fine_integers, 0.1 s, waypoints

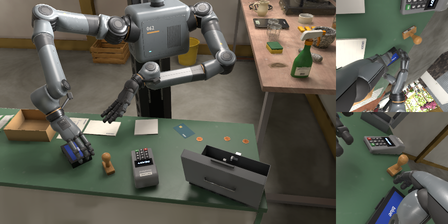R 466 -495 35, -4 6 -100, 92 39 -1, 96, tips 17 -24 117, 30 118 116, 6 119 117, -19 119 114. L 416 -346 187, 29 -87 41, -13 39 91, 28, tips 58 -103 74, 33 -142 96, 6 -153 101, -22 -144 97. Camera 1315 -459 766, -75 29 -60, 38 92 -3
46552,-49497,3463,-16953,-25705,-450,9600,1684,-2403,11686,3036,11753,11619,560,11921,11696,-1920,11869,11411,41568,-34637,18691,11395,1833,2811,2815,5829,-10296,7383,3330,-14243,9639,560,-15279,10142,-2186,-14416,9706

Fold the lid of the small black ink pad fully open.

46523,-49418,3481,-18101,-25045,-681,9600,1692,-2088,11820,3039,11283,11816,560,11699,11745,-1873,11867,11417,41582,-34657,18743,11397,1837,2811,2820,5870,-10304,7445,3327,-14223,9592,560,-15226,10186,-2210,-14428,9690
